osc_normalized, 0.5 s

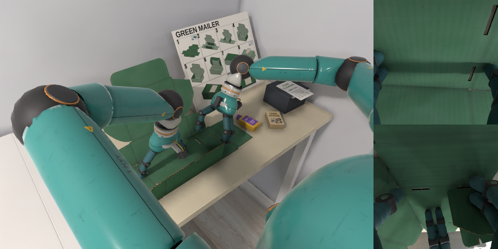R 526 -174 31, -1 48 -87, -100 -3 0, 85, tips 0 -51 145, 12 50 146, -12 53 147. L 532 4 18, 18 -1 -98, -1 100 -1, 126, tips 0 73 145, 12 -72 146, -12 -72 146. Base. Camera 62 297 617, 60 -49 -64, -62 -78 2

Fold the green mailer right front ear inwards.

[-0.071, 0.278, -0.035, -0.315, -0.008, -0.006, -0.31, 0.000, 0.000, 0.000, 0.000, 0.000, 0.000, 0.000, -0.006, -0.001, 0.000, 0.000, 0.000, 0.000, 0.000, 0.000, -0.80, 0.000, 0.000, 0.000, 0.000, 0.000, 0.000, 0.000, 0.000, 0.000, 0.000, 0.000, 0.000]
